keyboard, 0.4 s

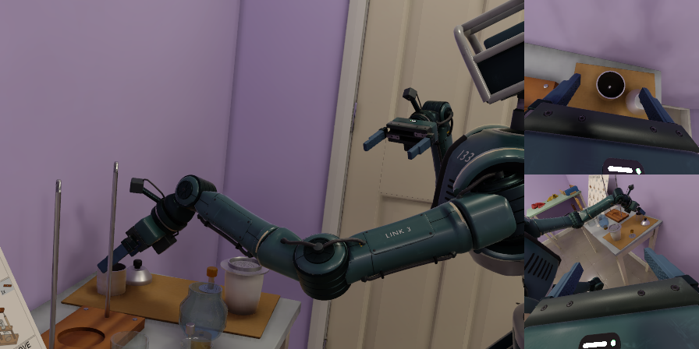R 316 214 1533, -63 39 -67, -72 3 70, 110. L -233 437 1253, -67 72 19, 28 1 96, 105. Base. Camera 515, 2 19 98, 99 -10 0

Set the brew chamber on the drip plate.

L> a13 f33 w4 x29
